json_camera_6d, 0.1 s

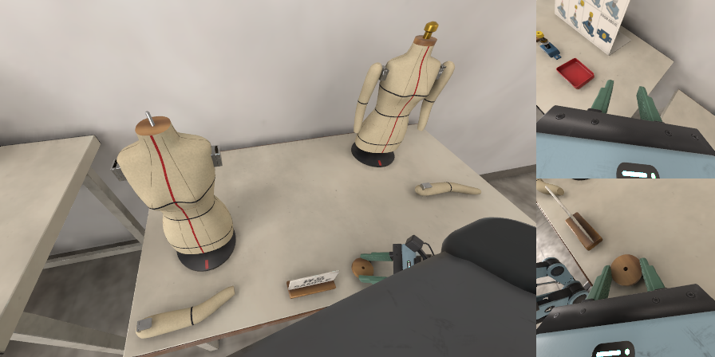R 257 237 574, -74 22 64, 34 -70 63, 49. L -546 37 289, -59 -6 80, 71 -51 49, 42. Base. Head -22 48. Camera 602, 0 -67 -74
{"right": {"position": [0.257, 0.237, 0.574], "rotation": [-0.584, -0.682, -0.440, 0.340, -0.698, 0.630], "gripper": 0.049}, "left": {"position": [-0.546, 0.037, 0.289], "rotation": [-0.377, -0.860, -0.344, 0.711, -0.507, 0.487], "gripper": 0.042}, "base": [0.000, 0.000, 0.000], "head": [-0.380, 0.838]}

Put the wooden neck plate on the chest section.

{"right": {"position": [0.259, 0.233, 0.568], "rotation": [-0.584, -0.681, -0.441, 0.340, -0.699, 0.629], "gripper": 0.039}, "left": {"position": [-0.546, 0.037, 0.289], "rotation": [-0.377, -0.860, -0.344, 0.711, -0.507, 0.487], "gripper": 0.042}, "base": [0.000, 0.000, 0.000], "head": [-0.378, 0.839]}
